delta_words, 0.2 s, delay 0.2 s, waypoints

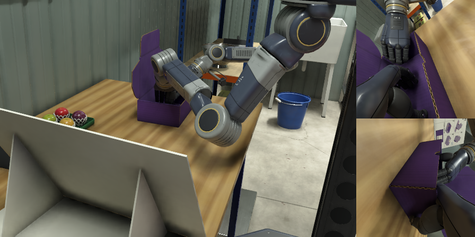R -1 478 1356, -64 74 21, -33 -1 -94, 6, tips 12 37 123, 20 57 124, 4 58 125, -12 59 122, -27 58 109. L -9 482 1212, -5 100 1, -9 1 -100, 59, tips 15 -9 124, 21 -84 125, 4 -84 125, -13 -85 122, -27 -87 109. Base. Camera 1280, 2 38 92, 100 -6 0

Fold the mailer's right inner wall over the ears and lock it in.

R down 3 ccw 1 tipleft 2 close 6t502511496i500499499m500497498r500498500l500501500 L down 3 near 1 tipnear 1 close 1t500500500i500500500m500500500r500500500l500501500 B500500500
